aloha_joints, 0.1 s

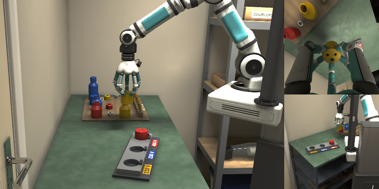R joints -27 26 100 0 54 -100, 545 246 194, 0 0 -100, -60 80 0, 45, tips 0 -31 145, 29 -10 145, 18 24 145, -18 24 145, -28 -10 145. Torso joints 728. Base. Camera -265 1391 581, 51 -81 -27, -84 -55 4
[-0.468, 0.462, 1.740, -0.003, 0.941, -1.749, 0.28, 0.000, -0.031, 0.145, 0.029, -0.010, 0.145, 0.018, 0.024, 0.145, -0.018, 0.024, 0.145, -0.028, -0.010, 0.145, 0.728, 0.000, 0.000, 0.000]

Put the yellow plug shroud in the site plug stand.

[-0.581, 0.453, 1.790, 0.004, 0.895, -1.606, 0.19, 0.000, -0.011, 0.135, 0.001, -0.001, 0.129, 0.001, 0.001, 0.129, -0.001, 0.001, 0.130, -0.001, -0.001, 0.129, 0.728, 0.000, 0.000, 0.000]
